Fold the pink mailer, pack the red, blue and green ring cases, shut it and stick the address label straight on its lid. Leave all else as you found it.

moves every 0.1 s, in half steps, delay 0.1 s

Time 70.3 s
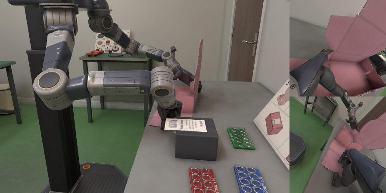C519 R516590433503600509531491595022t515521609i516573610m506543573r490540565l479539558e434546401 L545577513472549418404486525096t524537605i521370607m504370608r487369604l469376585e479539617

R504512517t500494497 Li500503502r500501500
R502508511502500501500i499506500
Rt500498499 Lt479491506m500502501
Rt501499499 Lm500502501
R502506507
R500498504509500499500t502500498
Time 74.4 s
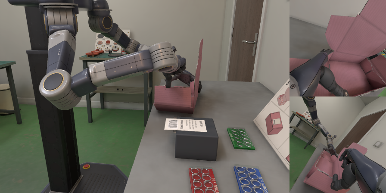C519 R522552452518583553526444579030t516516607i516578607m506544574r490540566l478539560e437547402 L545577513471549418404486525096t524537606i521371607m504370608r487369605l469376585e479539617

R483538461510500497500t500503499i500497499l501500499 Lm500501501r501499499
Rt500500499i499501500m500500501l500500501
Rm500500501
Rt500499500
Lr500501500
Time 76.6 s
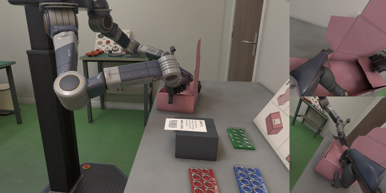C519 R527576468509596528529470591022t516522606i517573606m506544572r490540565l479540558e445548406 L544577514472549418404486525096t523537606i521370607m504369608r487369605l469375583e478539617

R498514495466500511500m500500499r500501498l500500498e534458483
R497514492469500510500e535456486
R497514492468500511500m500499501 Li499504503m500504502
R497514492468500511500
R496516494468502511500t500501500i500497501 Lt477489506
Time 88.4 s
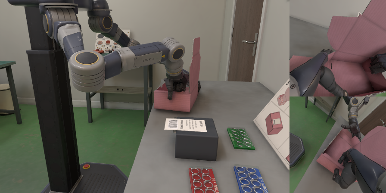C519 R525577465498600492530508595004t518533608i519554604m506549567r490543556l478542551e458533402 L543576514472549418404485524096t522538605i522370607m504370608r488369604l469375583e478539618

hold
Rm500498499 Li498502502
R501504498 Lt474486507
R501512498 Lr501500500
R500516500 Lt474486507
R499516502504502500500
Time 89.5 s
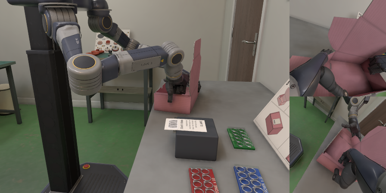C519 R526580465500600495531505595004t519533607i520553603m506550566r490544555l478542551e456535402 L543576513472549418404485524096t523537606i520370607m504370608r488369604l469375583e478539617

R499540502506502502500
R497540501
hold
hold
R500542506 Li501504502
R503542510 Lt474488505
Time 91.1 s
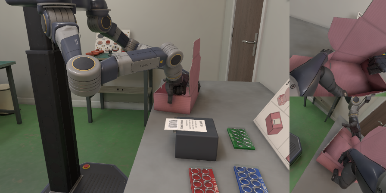C519 R526581465502600494530505595004t520531608i520551603m506549566r490543554l478542551e457536403 L543576513472549418404485524096t521537606i521369606m504369608r487369604l469375583e479539617

R500526504
R499518502
R500510500507502505500 L499526497498502489500i502506504
R511508498505496504500m500498499 L499526497498496489500m500499500
R526508495505488504500m500498499 L498526499498490489500i501505503e480516501
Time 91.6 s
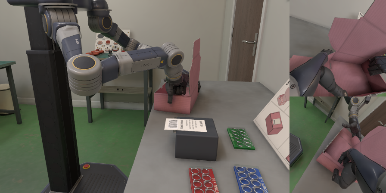C519 R526580465501600495530505595004t520531608i520552603m506549567r490544555l478542551e456536402 L543576514473549417404485523096t521537606i522371608m504371608r487369604l469375583e479538618

R534508494505486504500i500497498 L496528499499488487500t473486506
R535508492504486501500i500497497 L497528497500486487500i500504502
R535510492504486501500m500498499 L495528496500486489500i500503501e489510502
R534512489503488503500 L493526491499488487500e478534496
R521520491503494503500 L493526489499494487500e479538494
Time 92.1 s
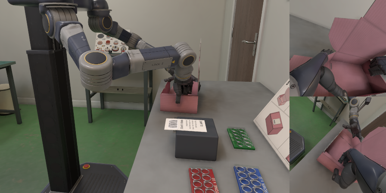C519 R533580464501600495515504599004t520532608i520553603m506550567r490544555l478542551e464533406 L545576515484549415402484509096t521537606i522372608m504369608r487369604l469375583e481530621

R509530493 Li500503502e485528494
R505532493i501497498 L495528492r501500500
Li502504503
Lm500501500
R503532493 L498530493502500488500
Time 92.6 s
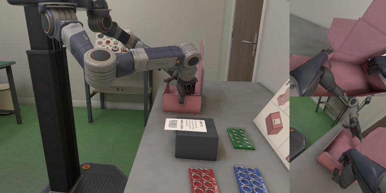C519 R536580464502600495511505599004t520532607i520553603m506550567r490544555l478542551e467532408 L544576514487548413401485506096t519537606i520369606m504369608r488369604l469375583e479532621

Li503505504
hold
L501528492502502490500i503506504
L508518495504506501500i503506505m500502501e509502493
L518504498504510512500i503507505e512502490
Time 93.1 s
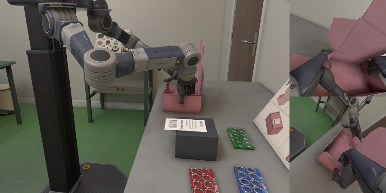C519 R536580464503600495511505599004t520532607i520553603m506550567r490544555l478542551e467532408 L544576514487548413401484506096t519537606i520369606m504369608r488369604l469375583e480532621

L524494509503512516500
L525488524501510515500
L526492555500506513500t489493502i500502501m500499500
L524492578499504508500t497500500i498497498
L511484583500502504500t502504498i498495497e463500525
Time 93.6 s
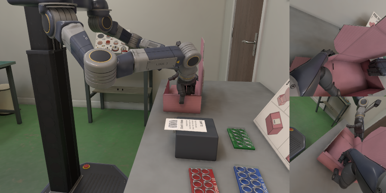C519 R536581464503600495511505599004t520532607i520553602m506549566r490543554l478542551e466532408 L548573521472547416406468513096t497525612i523376611m504370609r488369604l469375583e481531620

L494472577500500504500t508507497i498496497e460486532
Ri500496499m500498500 L472456562t515509496i499498498e452478537
L458450544t515508496e450474537
L471468521t511505497e469484520
Rm500498500 Le492494505
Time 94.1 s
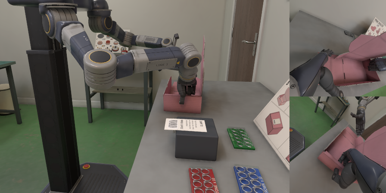C519 R536581463502600496512504599003t520533607i520554602m506549566r490543553l478542551e466533408 L544563540471546416407465513096t510534608i521371607m504370609r488369604l469375583e469527629

hold
L503504499
hold
Lt500498502i499503503m500508503r500502501
Lt503492508i497510509m500539507r499520508l501507508
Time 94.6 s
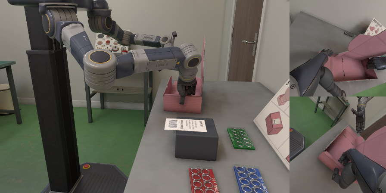C519 R536581463502600496512504599003t520533607i520554602m506549566r490543553l478542551e466533408 L543562541470546416407465513096t515536606i521371607m504370609r488369604l469375583e468526630

Lt500484513i496516513m501572490r500566503l503538522
Lt500482513i496520513m502571466r501580476l507574508
Lt499485508m502543461r502561453l509574470
Lt500491504r502525461l506542457
Ll502510469
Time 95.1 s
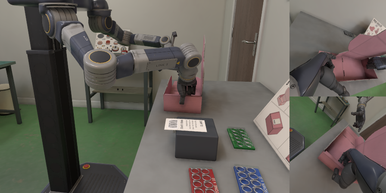C519 R536581463502600496512504599003t520533607i520554602m506549566r490543553l478542551e466533408 L543562541470546416407465513080t516517621i516391623m506453583r489454585l477451591e468526630

hold
R499528497500502506500 L503502499500502500500t499498501i499502501m500500499r500500498
R497526501491508507500 L501502498502512490500r500500499l501500498
R497524503479514509500 L496502499505522481500t500497501i500503501
R496524505475514510500m500498500 L496502500507526477500
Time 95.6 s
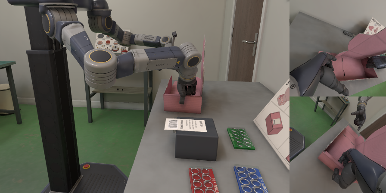C519 R536581463502600493515507599003t520533607i520554602m506549565r490543553l478542551e467532408 L543562541469548418407468517070t515512623i515397624m506456575r490460566l479461560e468528629

R494524504475512510500e526476510 L494502500505526474500t500496501i500502501
R495530502475508510500m500498499 L493500497505526474500t500495501i500505501
R494534500479504509500 L492502499507526477500i500502500
R494534500488504508500 L494502500507528477500t500494501i500504501
R494532500495502507500m500498499 L494502498507528477500t500487502i500511502m500500497r500500497l500500498e511502493
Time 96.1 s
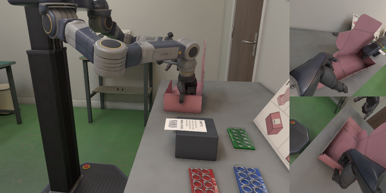C519 R536581463496595471522530593003t520533606i520554601m506547564r490543553l478542551e473525410 L541563541462560430409488539061t515505625i515403626m506456574r490460566l479461559e469532627

L494502498507526477500t500499500i500502500m500501500r500499500l500501500
L493502497505526476500t500494501i500507501m500500498r500499499l500500499
L492502499505526476500t500506499i500495499m500500501r500500502l500500501
L494502500507526475500t500495500i500504500m500500499r500500499l500499499
L493504497507526475500t500505498i500495498m500500502r500500501l500500501
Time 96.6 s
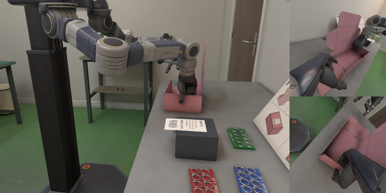C519 R536582463495595469522532592002t520533606i520554601m506547564r490543553l478542551e474524410 L538564542461573443421505561050t515498626i515409627m506456573r490459565l479461559e471533625

L493502497507528477500t500502499i500498499r500500501e510496497
L492502499507528477500t500501499i500499499m500500501e511494498
L492502499507526477500t500497500i500503500e507498498
L492502499505526476500i500503499e505500498
L492502499505526476500t500497498i500504496
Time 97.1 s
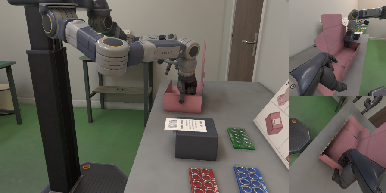C519 R536582463495595469522532592002t520533606i520554601m506547564r490543553l478542551e474524410 L536565542467584458442517580051t515499625i515408626m506456574r490460566l478461560e474533624

L492502499507526477500t500497497i500503495
L490504498507528477500t500496495i500503494
L490504498507528477500t500494497i500503500
L490502498507526477500t500490501i500510501m500500498r500500498l501500498
L491502501507526475500t500500498i500502495m500500501r500501500l501500500
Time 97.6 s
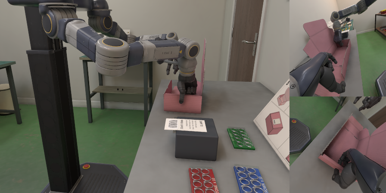C519 R536582463495595469522532592002t520533606i520554601m506547564r490543553l478542551e474524410 L534566542478593470469523592042t515492620i515414620m506456574r490460566l478461560e476533623

L491504501505526474500t500499491i500501492m500500501r500500501e501494503
L490504498505526476500i500498493m500500501r500500501l500500501
L489504500507526477500t500498492i500502494
L489504500507528477500t500498500i500503499
L491502501507526477500t500493499i501508497m500500497r500500497l500499498
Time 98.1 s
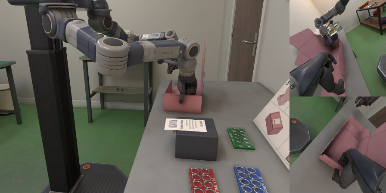C519 R536582463495595469522532592002t520533606i520554601m506547564r490543553l478542551e474524410 L532567543495598479499521598035t515488612i515419612m506456575r490460566l479461560e476532623

L491504501507526477500t500498499i500501500m500500499r500499500l501500500
L491504501506524479500t500493498i500505498m500500499r500500499l500500499
L494502500503516486500t501488497i501510497m500500497r500500497l500500498e499494504
Lt501485496i502514495r500500497l501500497
Lt500505497i499494498m500500502r500500502l500500502
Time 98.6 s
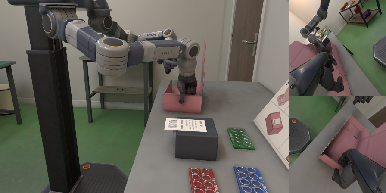C519 R536582463495595469522532592002t520533606i520554601m506547564r490543553l478542551e474524410 L530568544510598483525514596021t515479610i516428609m506456572r490460564l479461558e476532623

Lt500511498r500500502l500500502
Lr500500502l500500502
Lr500500501
L503502499i500499500
L505504498l500500501
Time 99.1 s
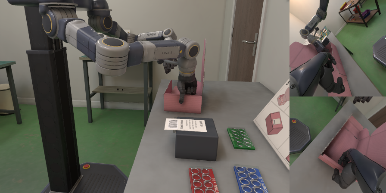C519 R536582463495595469522532592002t520533606i520554601m506547564r490543553l478542551e474524410 L530568544510598483525514596029t516484607i516423607m506456574r490460565l479461559e476531623

hold
hold
hold
L506536500
L515568499500502500500
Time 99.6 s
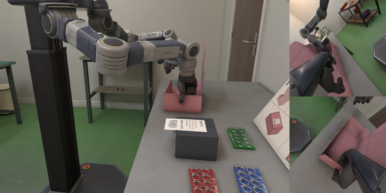C519 R536582463495595469522532592002t520533606i520554601m506547564r490543553l478542551e474524410 L531569543510598483525514596029t516484607i516422607m506456574r490460566l478461560e476532623

L530562494
L545540489e533504476
L553518479e547490473
L555506467
L548504452
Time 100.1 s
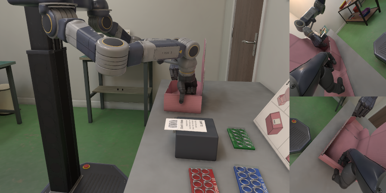C519 R536582464494595469522532592002t520533606i520554601m506547564r490543553l478542551e474524411 L541580540510598483526514596029t516484607i516422607m506456574r490460566l478461560e482535617

L533500442
L509498435
R493520497499500502500 L493500429e527496474
L477500431e518496481
L464502437m500499502r499499502e509502486
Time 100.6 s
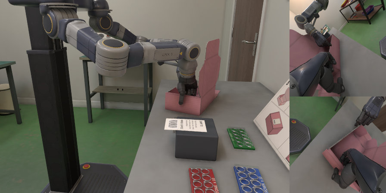C519 R536583463493595469523532592002t521533605i519556603m506545563r490543555l478542551e474525410 L547581527510598482525515596028t516484607i516422607m506458572r491461565l478461560e492535608

L450504445r499499503e502506494
L450510468m500498503r499499503
L451510484r499499503
R493518506 L455508489m500499501r499498503
L495496502
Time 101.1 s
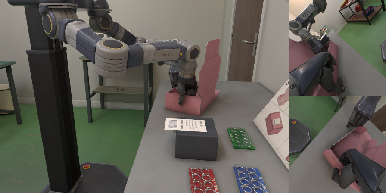C519 R536583463493595470523531592002t521533605i519556603m506545563r490543556l478542551e474525410 L535580516510598483526514596029t516484607i516422607m506456575r490460566l478461560e491536608

L534486517m500500499r501500500
L553482524r501501499e521480489
L553478529e522474491
L545462540r500500499
L534448551497500497500
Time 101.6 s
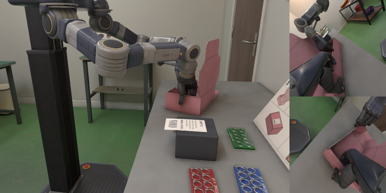C519 R536583463493595469523531592002t521533605i519556603m506545563r490543556l478542551e474525410 L545576522510598483526514596029t516484607i516422607m506456574r490460567l478461560e494533607

L532458552487502489500
L530478550481504482500
L528494545477506481500
L526500538475506480500e476526508
L525502535475506480500
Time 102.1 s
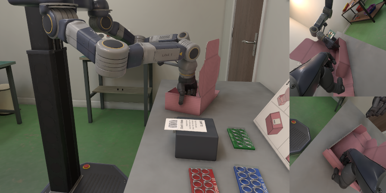C519 R536583463493595469523531592002t521533605i519556603m506545563r490543556l478542551e474525410 L554568534522592468532525592029t516484607i516422607m506456574r490460566l478461560e489534611

L523502534479504481500
L514502520487502489500
hold
hold
hold
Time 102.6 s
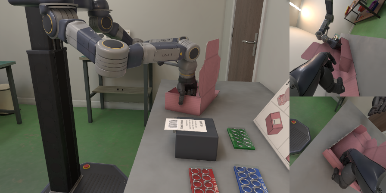C519 R536583463493595469523531592002t521533605i519556603m506545563r490543556l478542551e474525410 L558568539530584455537533587029t516484607i516422607m506456574r490460566l478461560e485539612

L509502493511508506500
L519504488523516513500
L523502483526518516500
L522502482526518516500
L521506484526518516500
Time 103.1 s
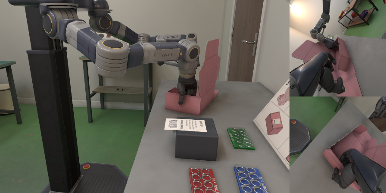C519 R536583463493595469522531592002t521534605i519556603m506546563r490543556l478542551e474525410 L562569537518593466544523587029t516484607i516422607m506456574r490460566l478461560e496531606

L519514484524516515500
L515538484517512511500
L511560483511508506500
L506552468
L502528449e509502459
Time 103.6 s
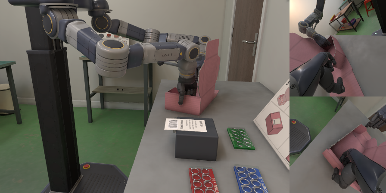C519 R536583463493595469523531592002t521534605i519556603m506546563r490543556l478542551e474525410 L566578532504598481552514584029t516484607i516422607m506456574r490460566l478461560e509523587

L497512439e508498467
L492502437
R494520500497496501500 L476500444501498498500
R494522500497494501500 L461500457501494498500
R492524499497494501500 L453500482500488500500
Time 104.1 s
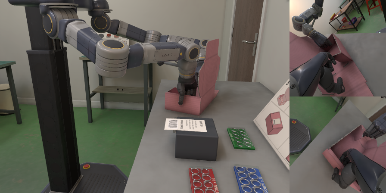C519 R536583463494595469521531593002t521534605i519556602m506546563r490543556l478542551e474525410 L562581517505598481552513585029t516484607i516423607m506456574r490460566l478461560e510525580

R492524499497494503500 L449500498500484500500
R490526498497492503500 L447500504500480500500e464522568
R490528498 L449500504498480499500i500499501e462518562
L447500504498480499500
L448500502500478500500
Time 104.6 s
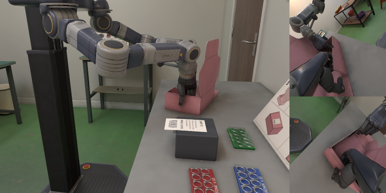C519 R536584463495595469518531593002t521534605i519557602m506545563r490543556l478542551e474526411 L549581516509598482536513592030t516484607i516422608m506456574r490460566l478461560e501531597

R493520497497496501500 L447500499499480502500
L448498497499482502500
L451498494500486500500e472504530
L454500491500492500500i500500499e478500524
L459500491500496500500
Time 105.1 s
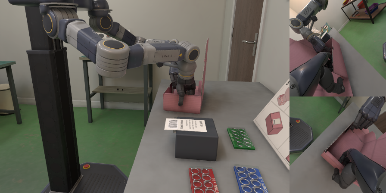C519 R535585464495595468516532593003t520534605i519556603m506547563r490544555l478542551e474526411 L535580516511598484519514597030t516484607i516422608m506456574r490460566l478461560e491535609

L462502492
L474502495
Rm500499500 L489504496
hold
hold
